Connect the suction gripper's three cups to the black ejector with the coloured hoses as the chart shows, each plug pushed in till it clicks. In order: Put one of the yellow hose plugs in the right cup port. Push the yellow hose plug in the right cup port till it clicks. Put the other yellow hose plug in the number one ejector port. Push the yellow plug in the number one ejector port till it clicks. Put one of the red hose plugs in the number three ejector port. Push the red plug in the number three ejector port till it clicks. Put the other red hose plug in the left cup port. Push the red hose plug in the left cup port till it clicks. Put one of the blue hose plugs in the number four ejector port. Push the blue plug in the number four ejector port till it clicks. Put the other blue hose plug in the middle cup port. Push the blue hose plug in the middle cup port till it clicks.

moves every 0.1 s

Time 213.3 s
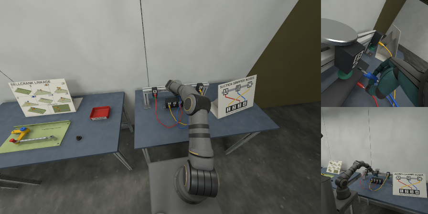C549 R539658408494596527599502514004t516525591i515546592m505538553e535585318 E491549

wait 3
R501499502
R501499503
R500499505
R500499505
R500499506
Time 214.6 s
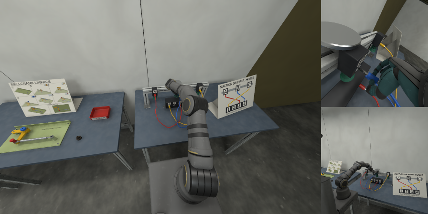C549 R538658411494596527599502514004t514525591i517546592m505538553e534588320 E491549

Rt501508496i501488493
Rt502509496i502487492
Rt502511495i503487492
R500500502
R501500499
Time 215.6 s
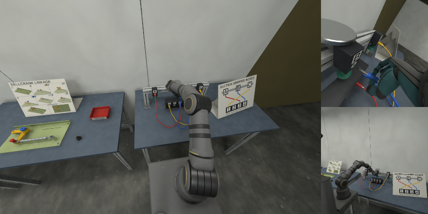C549 R539658407494596527599502514004t514525591i517546592m505538553e535584318 E491549

R502499491
R501500494
hold
R501500498
hold
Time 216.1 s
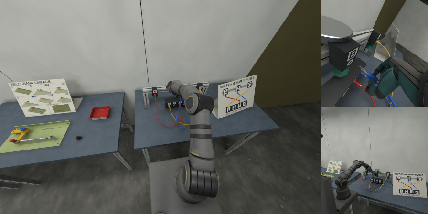C549 R539658404495596526599502514004t516525591i515546592m505538553e536581316 E491549

hold
hold
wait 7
R500500501502499500500
R499500503503498500500
R498500505505498500500
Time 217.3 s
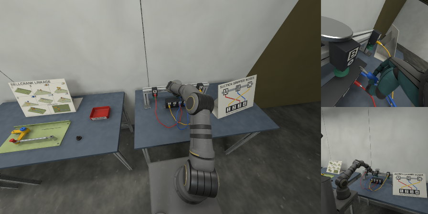C549 R539658405494596528599502515004t516525591i515546592m505538553e536581316 E491549

R498500506506497500500
R498500507507496500500
R498500507507496500500
R498500505506497501500
R499500504504498501500
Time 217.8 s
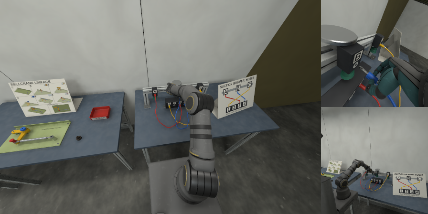C549 R538658408492593537598500520004t516525591i515546592m505538553e536580316 E491549

R500500502
R500500501501500500500
hold
R500500500
hold
hold
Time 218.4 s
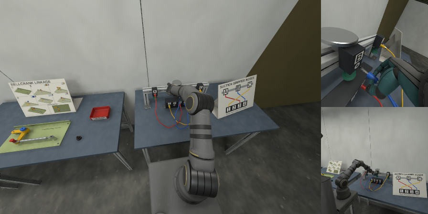C549 R538658409492592539598500521004t516525591i515546592m505538553e535580316 E491549

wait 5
R501500502
R500500503
R500501505
R499500506
R500499507
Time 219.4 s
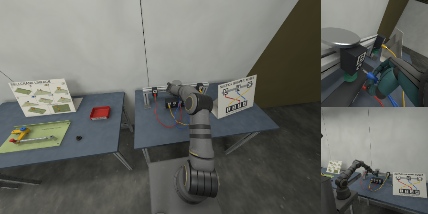C549 R538658411492592539598500521004t516525591i515546592m505538553e535581316 E491549

R501499506t498504498
R502499504
R502499503
hold
R501499501
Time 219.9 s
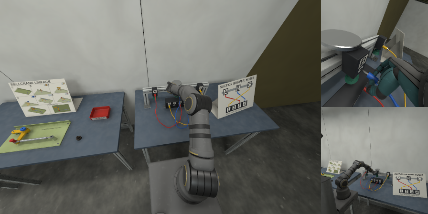C549 R538658412492592539598500521004t514525591i515546592m505538553e535583317 E491549

hold
hold
hold
hold
hold
Rt501505497i502492495
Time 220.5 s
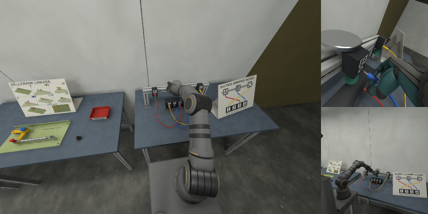C549 R538658412492592539598500521004t514525591i515546592m505538553e535583317 E491549

R501499500t501509495i502489493
R501499502
R500500503i501488493
R500500505t501511495i501486491
R500500505t501513493i502484489
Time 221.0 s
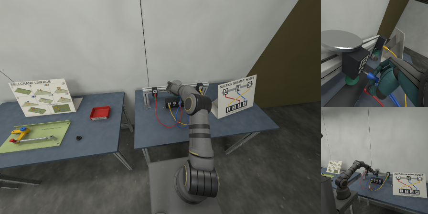C549 R538658413492592539598500521004t514526590i516546592m505538553e535584318 E491549

R499499506t502515492i503483488
R498498507t504517490i504482486
R497499508t504519489i504480484
R498500509t505519489
Ri505479483
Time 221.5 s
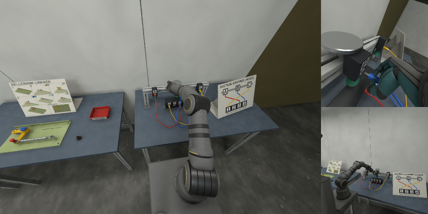C549 R538658415492592539598500520003t512527590i516546592m505538553e535586320 E491549

Rt505519489i505480484
hold
R498500507500499500500
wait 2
R499500505
R499500504
R499500502
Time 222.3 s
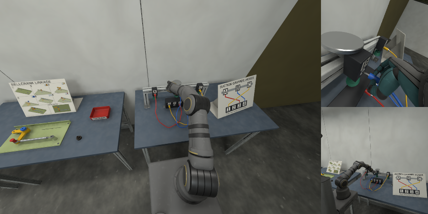C549 R538658415492592539598500521002t512527590i516546592m505538553e535585319 E491549

R499500501
R499500501
hold
R500500502
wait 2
R498500502
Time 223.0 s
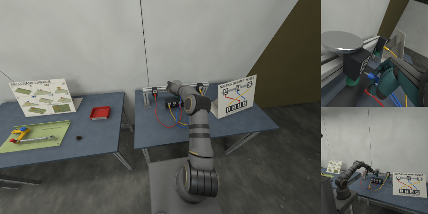C549 R538658414492592539598500521003t514527590i516546592m505538553e535585319 E491549

R497500502
R497500503
R497500505
R497499506
R496498507
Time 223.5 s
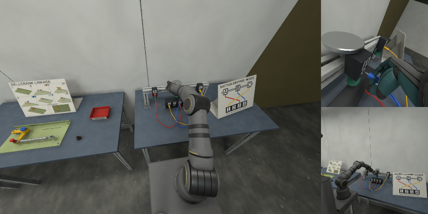C549 R537658415492592539598500521003t514527590i516546592m505538553e535586319 E491549

R498499506
R498500505t502519488
R499500505
hold
hold
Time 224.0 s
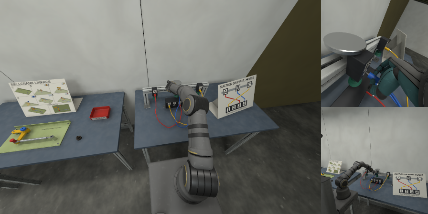C549 R537658416492592539598500521002t514527590i515547592m505538553e534587320 E491549

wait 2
R500500502t501510495i503488493
R501500500t500499500i500499500
Ri500501500
Rt500498499
Rt500498499i500501499
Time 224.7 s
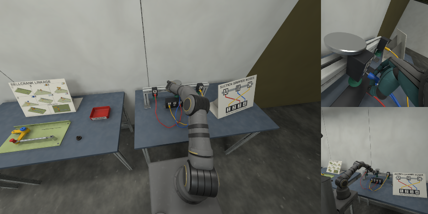C549 R537658416492592539598500521006t513525590i515549593m505538553e535586319 E491549

R501500499501500500500t500497499i500502499
R501500494505500501500t500496500i500503500
R502499489509500501500
R503499485512500502500t500500501i499503500m500499502
R503500485512500502500t501503501m500499505
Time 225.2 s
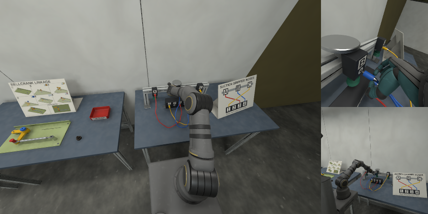C549 R538657412490586549598499521011t513521590i515553592m505538554e535581316 E491549

R501500490t501504500
R501500495503500501500t501503500m500500505
R501500499m500500505
R501500500
hold
Rt500502500i500497499m500500502
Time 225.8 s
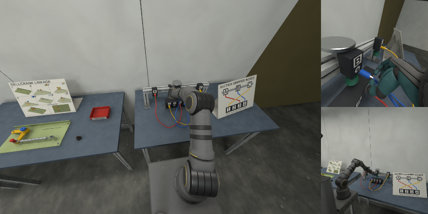C549 R538658410489584553598499521008t514525590i515554592m505537561e534577314 E491549

Rt501504500i501494499
Ri501495500
Rt500503500
Rt500498500i499500500
Rt501503498i501495497m500500499
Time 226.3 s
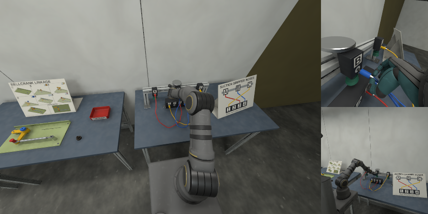C549 R538658410489584553598499521003t515527590i515549592m505537563e534577314 E491549

Rt501512494i502487493m500500497
Rt502519489i504482488
Rt502519489m500500497
Rt502517490i502484489m500500497
Rt502515492i503486491
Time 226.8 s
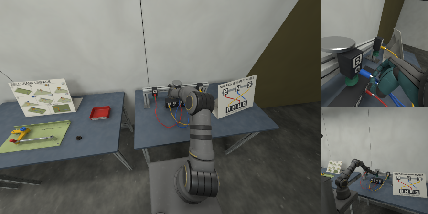C549 R538657410490584553598499521000t515530590i516545591m505537558e534577314 E491549

Rt501512493i502488493m500500497
R500500501t501509495i502491495
Rt501507497i501493497m500500498
Rt501505498i501495498m500500498
R500500503t501504498i501496498m500500498
R500500505t501503499i501497499
R499500507t500503499m500500501
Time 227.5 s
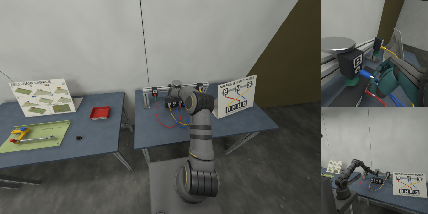C549 R538657411490584553598499521000t514529590i516545592m506537554e534578315 E491549

R499500508t500503499i500498499m500500502
R498500510t501502499m500500503
R498501511m500500503
R498501513t501503500m500500503
R497501514t502505499i501496499m500500501
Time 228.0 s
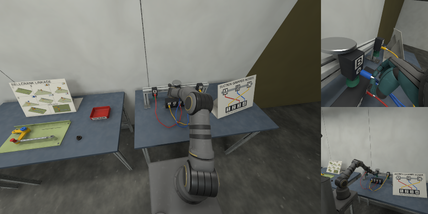C549 R538657413490584553598499521000t513528590i516545591m506537558e534579316 E491549

R497500515t502508498i501493498m500500499
R498501511t502509497i501493497m500500497
Rt502508497
Rt502506498i501495498m500500498
Rt502505498i501496498m500500498
Ri501496499m500501498
hold
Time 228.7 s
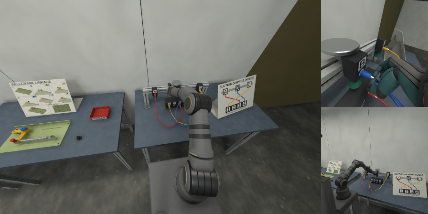C549 R538657415490584553598499521001t514528590i516545591m506538553e534581317 E491549

Rt502508498i501494498
R498500505t502509497i501493497
R499500502
R500500499t502508497
R500501497t502507498i501494498
R500501497t502505498i501495498
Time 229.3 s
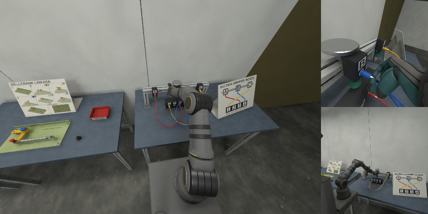C549 R538657413490584554598499521000t513529590i516545592m506538553e534579315 E491549

Rt502504498i501496498
Rt501503499i501497499m500499501
Rm500499503
Rt500502499i500498499
Rm500500503
Rt499496502i499505502m500500503
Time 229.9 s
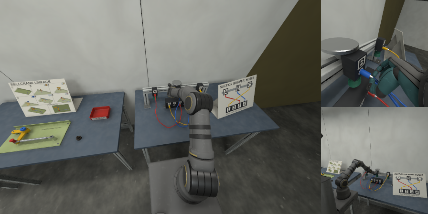C549 R538657413489584553598499521000t515529591i516545592m506537557e534579315 E491549

Rt498487506i497519506m500500504
Rt497476506i497528506m500500504
Rt498480504i498524503m499500504
Rt499486501
R501499500t500494500m500500501
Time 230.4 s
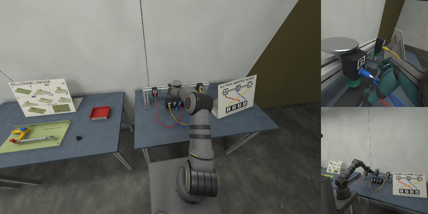C549 R538658413489584553598499521037t512505597i513574598m505537562e534579315 E491549

R501498499
R501496498
R501491495
R501485491
R500478484
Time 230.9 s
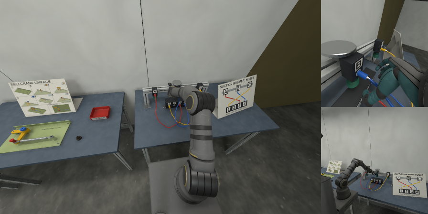C549 R538654410489584553598499521040t513503597i513576598m505537562e535576313 E491549

R499471477
R497465471
R496461466
R495459463
R494459462
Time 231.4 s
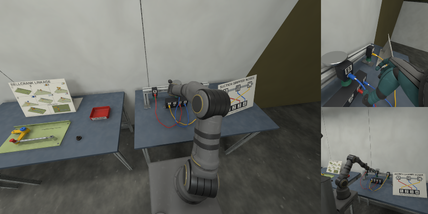C549 R536637396489584554598499521040t513503597i513576598m505537562e535562300 E491549

R495463466
R496469471
R497478479
R498485486
R499492493
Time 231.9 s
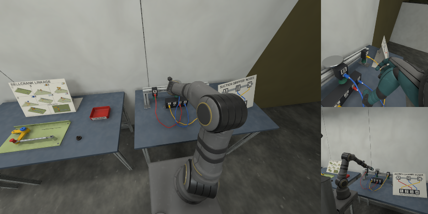C549 R534625385489584554598499521040t513503597i513576598m505537562e533554285 E491549

hold
hold
hold
hold
hold
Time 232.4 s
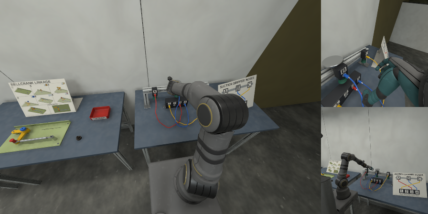C549 R534625385490584553598499521040t513503597i513576598m505537562e533553284 E491549

hold
hold
hold
hold
hold
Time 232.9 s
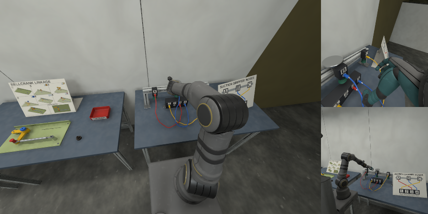C549 R534625385489584553598499521040t513503597i513576598m505537562e533553284 E491549

done
